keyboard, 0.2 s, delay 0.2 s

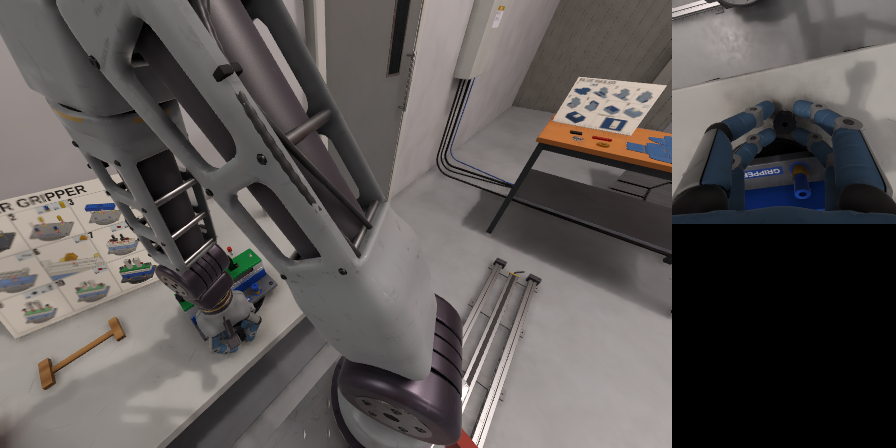R -225 547 231, 0 100 0, -80 0 -61, 20, tips 18 -18 147, 18 18 146, -18 18 147, -18 -18 147. Base. Camera 564, 0 66 75, 100 0 0

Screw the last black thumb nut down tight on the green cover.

> x11 thumb 0 3 0 index 0 -2 0 middle 0 -2 0 ring 0 2 0
